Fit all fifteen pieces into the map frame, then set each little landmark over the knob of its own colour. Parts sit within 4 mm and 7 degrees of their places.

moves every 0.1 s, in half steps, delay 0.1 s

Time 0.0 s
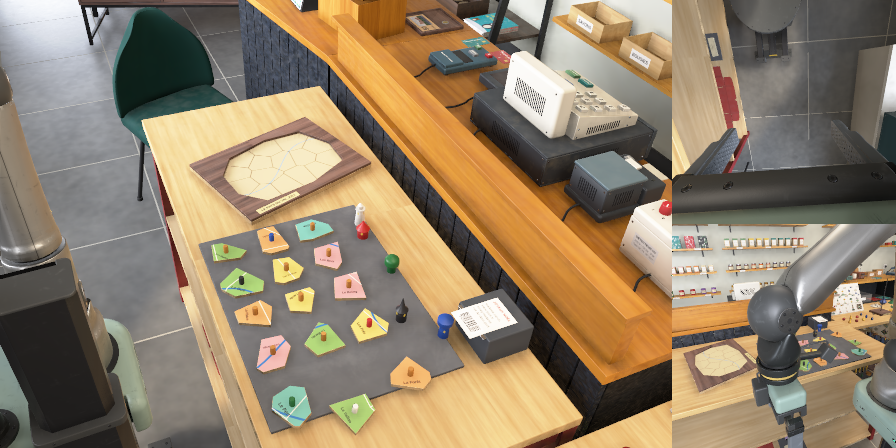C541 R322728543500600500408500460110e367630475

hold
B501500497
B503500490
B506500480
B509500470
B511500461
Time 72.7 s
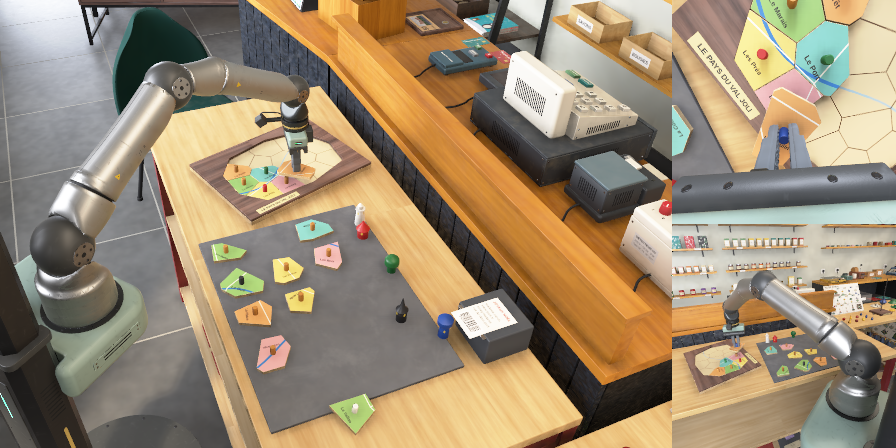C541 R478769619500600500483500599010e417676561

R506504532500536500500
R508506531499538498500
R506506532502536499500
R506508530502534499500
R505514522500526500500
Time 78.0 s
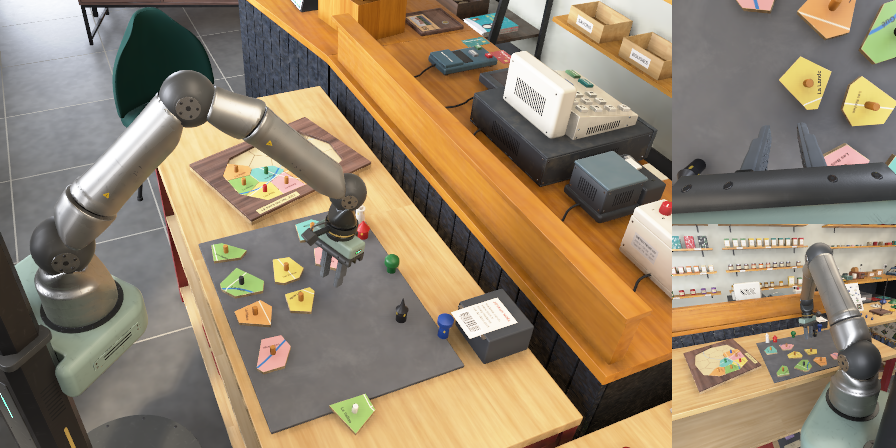C541 R502768510487599492427495568030e438655512

R520498390497472503500
R520498390497472503500
R521500392497470503500
R520500390496470501500
R522500389496472501500
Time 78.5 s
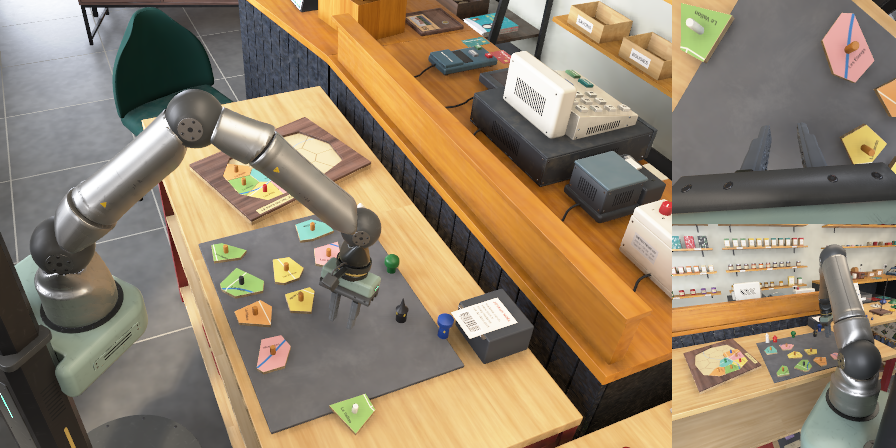C541 R507768480486598486411494544030e443657498

R522500389496472501500
R522504394496472501500
R519508399496472501500
R515516425496480501500
R508520455498488501500
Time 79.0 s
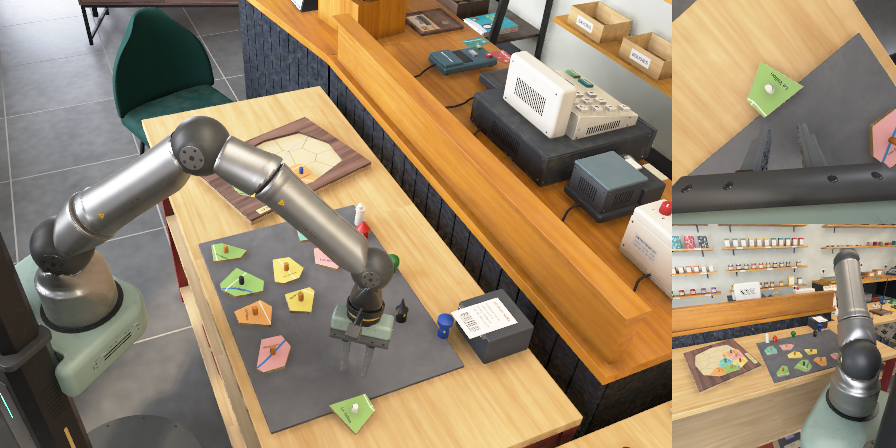C541 R513769450489597479402493519030e447662484

R504512482
R500504494
hold
hold
R499510490
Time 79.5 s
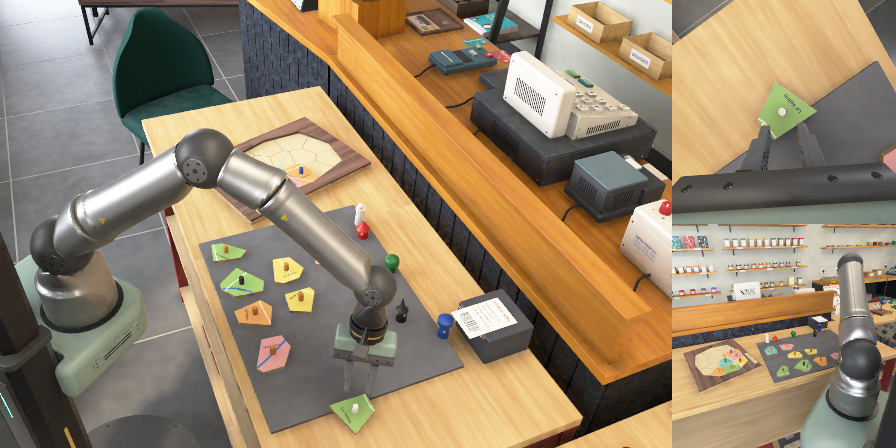C541 R514772444490597478401493513030e449665481

R496524480498502501500
R492534477498504501500
R494538481
R496532487
R497522492
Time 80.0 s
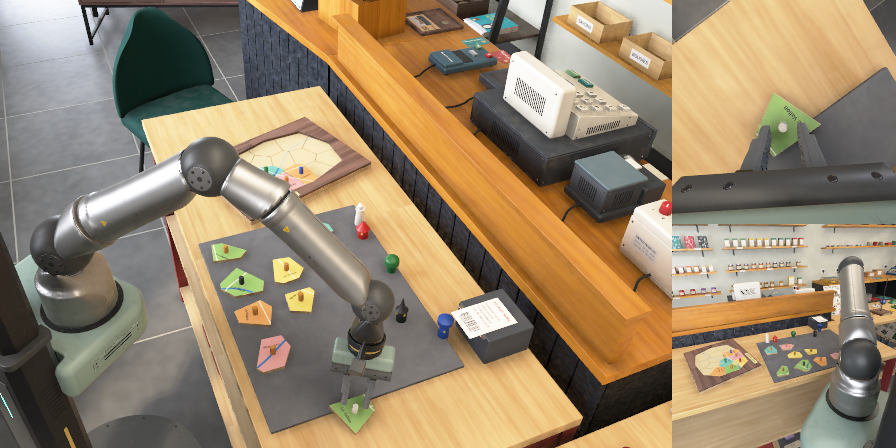C541 R513778439490597477401493515030e451668479

hold
hold
R502500499500502500470
hold
hold
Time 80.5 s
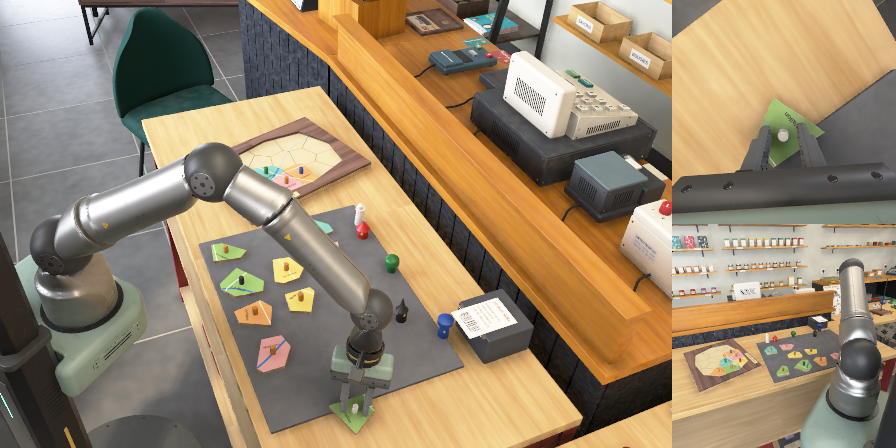C541 R513781438489597478402493516018e452670478

hold
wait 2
R497480511500496500500
R496460527499492498500e483470525
R496454556499486498500
R492460583498480501500
